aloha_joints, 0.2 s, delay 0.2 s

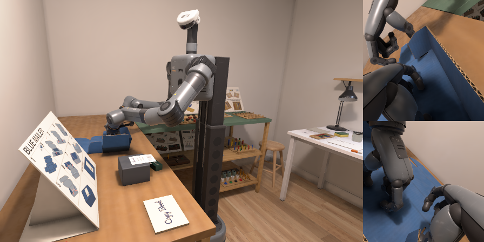R joints -12 25 -25 122 7 -56 15, 479 -167 52, 14 4 -99, 94 30 14, 26, tips 18 17 107, 27 75 109, 6 44 75, -13 40 66. L joints 41 32 -67 96 63 -48 -22, 477 -53 2, 0 -1 -100, -12 99 -1, 28, tips 17 -16 108, 27 -76 109, 6 -44 75, -13 -40 66. Torso joints 748. Base. Camera 551 1111 452, -37 -89 -25, -93 37 4
[0.707, 0.558, -1.166, 1.676, 1.094, -0.830, -0.378, 0.29, 0.017, -0.016, 0.108, 0.027, -0.076, 0.109, 0.006, -0.044, 0.075, -0.013, -0.040, 0.066, -0.201, 0.436, -0.430, 2.130, 0.122, -0.981, 0.261, 0.27, 0.018, 0.017, 0.107, 0.027, 0.075, 0.109, 0.006, 0.044, 0.075, -0.013, 0.040, 0.066, 0.748, 0.000, 0.000, 0.000]

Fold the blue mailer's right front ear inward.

[0.701, 0.537, -1.184, 1.633, 1.083, -0.817, -0.386, 0.36, 0.017, -0.015, 0.111, 0.028, -0.086, 0.114, 0.006, -0.044, 0.075, -0.013, -0.040, 0.066, -0.261, 0.387, -0.327, 2.151, 0.022, -1.074, 0.386, 0.06, 0.017, 0.026, 0.106, 0.026, 0.066, 0.106, 0.006, 0.044, 0.073, -0.013, 0.040, 0.065, 0.746, 0.000, 0.000, 0.000]
